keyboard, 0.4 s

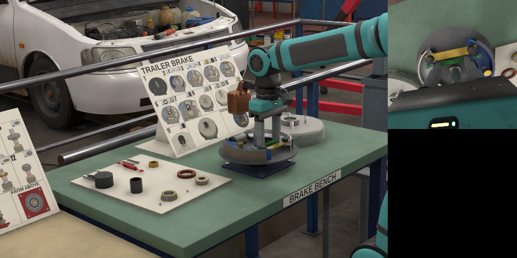R 178 578 1705, 0 100 0, -72 0 -70, 55. Camera 1466, -2 30 95, 100 5 0

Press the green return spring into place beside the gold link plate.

> f11 x10
